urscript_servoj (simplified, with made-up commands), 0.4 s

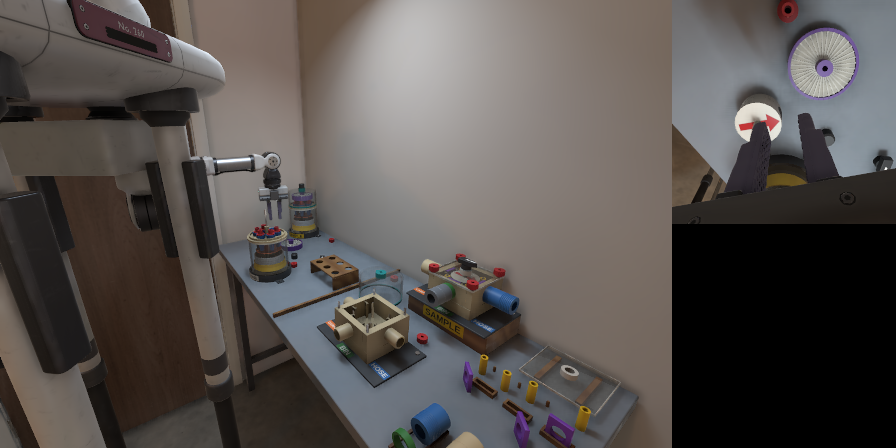R joints -39 95 89 93 85 91 100, 779 -76 149, -1 0 -100, 43 -90 0, 26. Torso joints 673. Base. Camera -359 -486 491, 94 13 -31, 13 -99 -2
servoj([-0.6753, 1.6578, 1.5537, 1.6216, 1.4760, 1.5854, 1.7468])
rq_move(195)
set_torso([0.673])
set_base([0.000, 0.000, 0.0000])

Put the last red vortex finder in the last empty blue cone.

servoj([-0.5372, 1.5624, 1.6406, 1.2779, 1.5581, 1.5000, 1.9543])
